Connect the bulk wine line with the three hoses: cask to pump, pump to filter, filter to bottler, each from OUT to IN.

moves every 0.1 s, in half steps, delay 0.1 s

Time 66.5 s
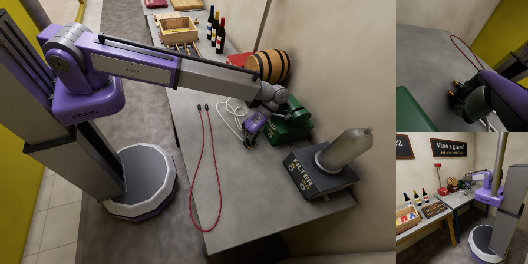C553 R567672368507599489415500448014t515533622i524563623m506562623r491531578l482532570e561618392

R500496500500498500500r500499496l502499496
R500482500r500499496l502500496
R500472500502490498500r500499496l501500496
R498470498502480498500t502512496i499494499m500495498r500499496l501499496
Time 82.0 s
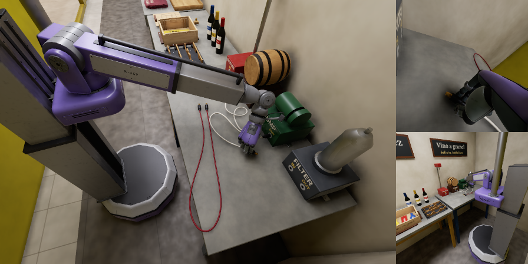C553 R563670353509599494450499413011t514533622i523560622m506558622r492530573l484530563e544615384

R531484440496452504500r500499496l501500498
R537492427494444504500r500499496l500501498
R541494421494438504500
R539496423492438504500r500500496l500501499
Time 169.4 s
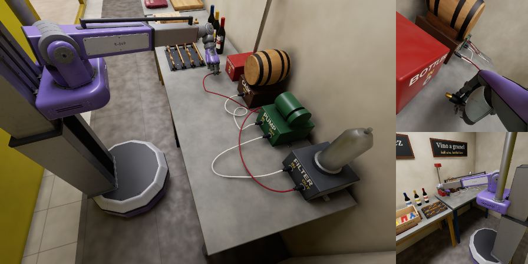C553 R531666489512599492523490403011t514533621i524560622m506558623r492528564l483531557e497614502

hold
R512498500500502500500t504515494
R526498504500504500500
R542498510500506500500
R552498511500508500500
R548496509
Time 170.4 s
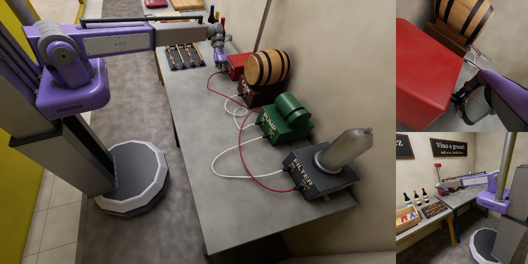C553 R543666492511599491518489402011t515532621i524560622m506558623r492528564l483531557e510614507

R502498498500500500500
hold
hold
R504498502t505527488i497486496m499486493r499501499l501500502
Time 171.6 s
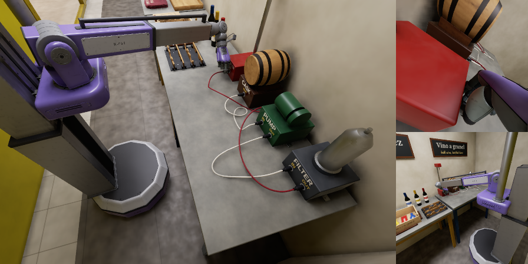C553 R547666493508600500517499401009t513535621i523561622m505558623r492529565l483531557e515613505

R526500510522498504500
R520498510522498504500
R518498508522498504500
R510498502
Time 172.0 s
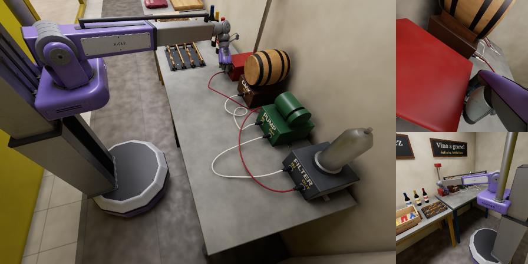C553 R548666493504599513516512402009t512537620i522562623m505561624r492529564l483531557e518610500

R502500496
R498500494504498498500
R496498494
R496498494
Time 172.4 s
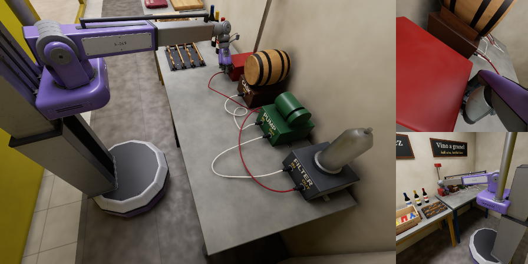C553 R548666493504598518517517403009t513536620i523561623m506560624r492529564l483531557e517608496

Rt508541472i497474489m498473484
Rt507538476i497476491m498475486
Rt508542471i497474489m498473484
Rt509543469i497473489m498472483
R498498496t504525488i499486496m499485493r500500499
R500498496t499500500i499500500m501500500r500500499l500500499
R502498496t500499500i499501500m500501500r499500500l499500500
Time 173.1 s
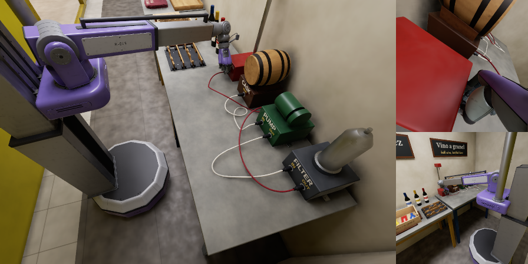C553 R548666493504598518517517403009t514536621i523561623m506559624r492529564l483531557e517608495

Ri499501500r499500500l500500501
Rt500501499i500501500m500501500r500500501l501500501
R500500498t500501499i500501500m500501500r501500500l501500500
Rt501497499i500505500m500505499r501500500l501500501
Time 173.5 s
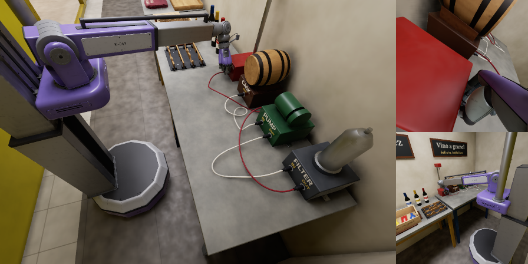C553 R548666492504598518517517403014t513532621i522563623m506561624r492529565l482531557e517608495

R500498498t502492500i500509500m500510499r499501505l500500502
R494492496t502491501i501508500r499501506l500501508
R486482494t501495501m500504499l500500506
R468472490t500500501i501501500r500501503l500501509
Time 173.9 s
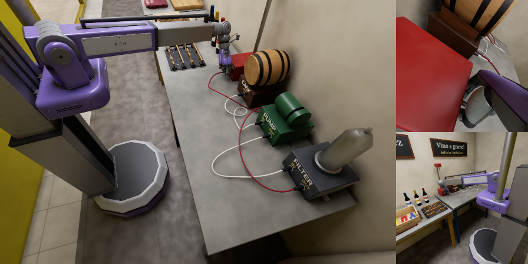C553 R548666492504598518517517403029t515526621i522570623m506570623r492529569l483531559e517608495

R446466485i501499500m500499500r500501503
R428456479498500500500t500496500i500504500m500504500r500501503l500501505
R418446477492500498500t500492500i500508500m500508500r499501503l500501505
R418434477488500498500t500489500i500511500m500511500r499500503l500501502
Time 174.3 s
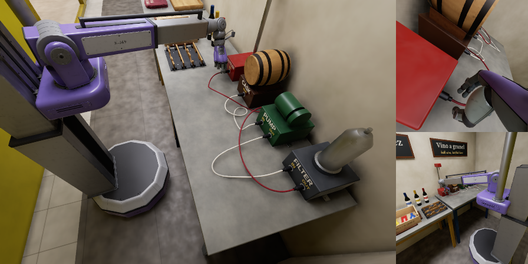C553 R539659490504598518517517403031t515525622i524572623m506571623r492531574l482531567e508602493

R422426479484500498500t500488500i500511500m500511500l500501502
R428420481484500498500t500488500i500511500m500511500r500500501l500501502
R436424483484500498500t500488500i500511499m500511500
R448438487486500498500t500489500i500510498m500511500
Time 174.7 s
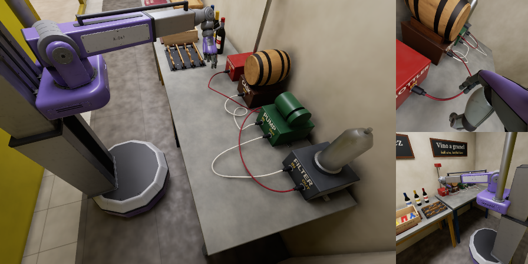C553 R523646486506599509517507402059t515511622i524586623m506584623r491531578l482532570e492592492

R462454488490500500500t500489500i500510498m500511500
R476472494494500500500t500489500i500510498m500511500
Rt500489500i500508498m500511500
hold
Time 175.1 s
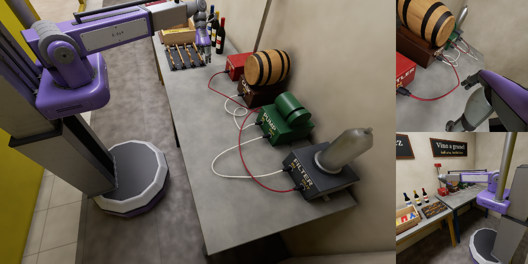C553 R515636484507600502518500402086t515497622i524599621m507598623r491532578l481532571e484586493

hold
hold
Ri500501500
hold
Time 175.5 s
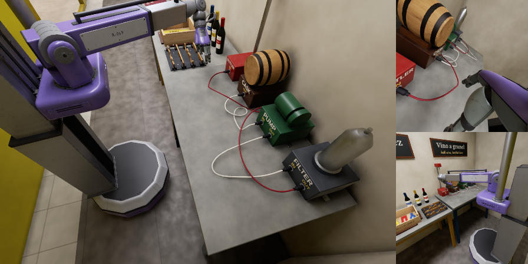C553 R515636484507600501518500402093t515490622i524603619m507605623r491532578l481532571e484585493

hold
hold
hold
hold
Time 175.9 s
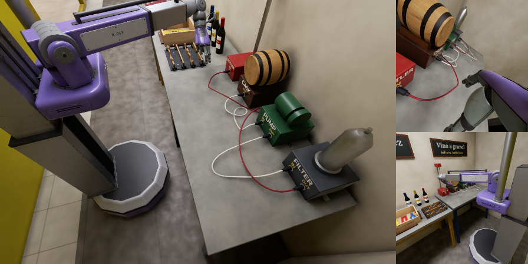C553 R515636484507600501518500402093t515490622i524604619m507605623r491532578l481532571e484586493

hold
hold
hold
hold
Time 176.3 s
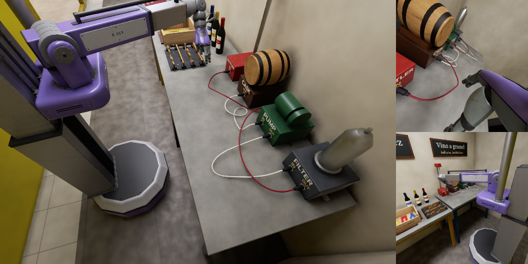C553 R515636484507600501518500402093t515490622i524604619m507605623r491532578l481532571e484586493

done
